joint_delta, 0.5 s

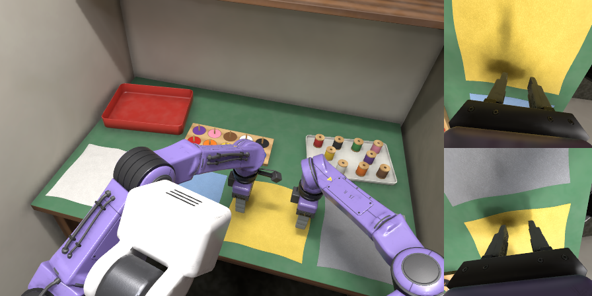R joints 109 27 63 79 84 91 104, 580 -146 844, 0 0 -100, -100 -7 0, 44. L joints 131 -15 18 72 14 -67 138, 568 37 844, 0 0 -100, -100 -8 0, 44. Torso joints 632. Base. Camera -35 -113 1699, 66 24 -71, 36 -93 2

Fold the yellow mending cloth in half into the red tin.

R479492499488497482507500 L471519517494451516513500
